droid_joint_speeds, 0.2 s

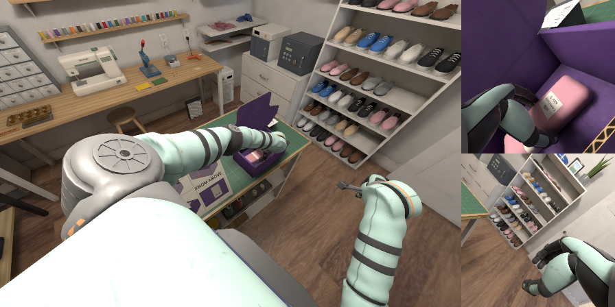R joints 20 -4 -14 107 11 -98 53, 502 -113 227, 20 -2 -98, 97 -11 20, 30, tips 12 18 104, 18 60 105, 3 60 105. L joints 58 20 -85 30 72 -78 139, 558 291 26, 1 -5 -100, -25 -97 5, 50, tips 13 -8 105, 18 -71 105, 4 -72 105. Torso joints 448. Base. Head 41 52. Camera 51 50 714, 46 41 -79, 66 -75 0

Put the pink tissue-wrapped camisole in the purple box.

[0.00, 0.00, 0.00, 0.00, 0.00, 0.00, 0.00, 0.63, 0.000, 0.000, 0.000, 0.000, 0.000, 0.000, 0.000, 0.000, 0.000, 0.00, 0.01, 0.00, 0.03, 0.00, -0.01, 0.02, 0.56, 0.000, 0.000, 0.000, 0.000, 0.000, 0.000, 0.000, 0.000, 0.000, 0.000, 0.000, 0.000, 0.00, 0.00, 0.00]
